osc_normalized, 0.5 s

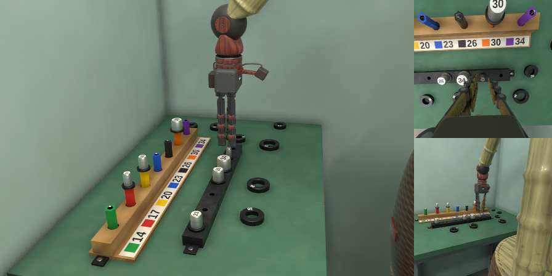R 601 -79 887, 1 0 -100, 0 -100 0, 27. Camera 419 789 1268, 24 -88 -40, -97 -25 -3

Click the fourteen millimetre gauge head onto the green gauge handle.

[0.000, -0.001, -0.245, -0.014, 0.004, 0.000, 0.99]
